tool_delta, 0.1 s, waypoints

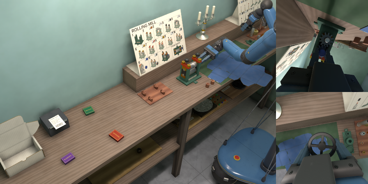R 799 1012 1845, -26 91 33, 77 -2 64, 80. L 437 1117 1575, -77 29 -57, 63 17 -76, 23. Base. Camera 1224, 1 67 74, 100 -1 0

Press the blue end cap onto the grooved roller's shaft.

R500501500501500500490 L500499497500500500477 B500501501
